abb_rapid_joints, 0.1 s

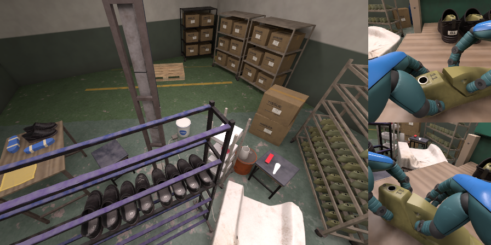R joints 57 20 -66 90 33 -49 76, 545 184 61, -10 48 -87, 95 31 6, 36, tips 16 22 124, 24 71 125, 5 75 125. L joints 0 51 -12 116 48 -46 55, 529 246 46, 15 -59 -79, -97 -24 0, 45, tips 15 -18 124, 20 -77 125, 3 -79 125. Torso joints 417. Base. Camera 888 772 1352, 12 72 -68, 98 -18 -2
T_ROB_R: MoveAbsJ [56.7,19.7,-66.1,90.2,33.3,-49.3,75.7], vmax, fine, tool0;
T_ROB_R: g_MoveTo 36.0;
T_ROB_R: Set_thumb [16.2,22.0,124.1];
T_ROB_R: Set_index [24.0,70.6,125.5];
T_ROB_R: Set_middle [4.7,75.3,124.8];
T_ROB_L: MoveAbsJ [-0.2,51.3,-11.6,115.6,48.0,-46.4,54.9], vmax, fine, tool0;
T_ROB_L: g_MoveTo 44.5;
T_ROB_L: Set_thumb [14.5,-18.4,124.2];
T_ROB_L: Set_index [20.0,-76.9,125.2];
T_ROB_L: Set_middle [2.9,-79.0,125.2];
Set_torso [417.1];
Set_base [0.0,0.0,0.0];

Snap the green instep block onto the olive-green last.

T_ROB_R: MoveAbsJ [56.9,19.8,-66.1,90.0,34.3,-49.2,75.2], vmax, fine, tool0;
T_ROB_R: g_MoveTo 21.3;
T_ROB_R: Set_thumb [19.6,61.9,108.3];
T_ROB_R: Set_index [20.5,42.9,115.4];
T_ROB_R: Set_middle [4.0,62.6,120.7];
T_ROB_L: MoveAbsJ [-0.3,51.2,-11.8,115.5,47.8,-46.2,54.7], vmax, fine, tool0;
T_ROB_L: g_MoveTo 29.6;
T_ROB_L: Set_thumb [16.7,-57.3,111.2];
T_ROB_L: Set_index [20.7,-49.0,117.2];
T_ROB_L: Set_middle [3.4,-65.1,121.9];
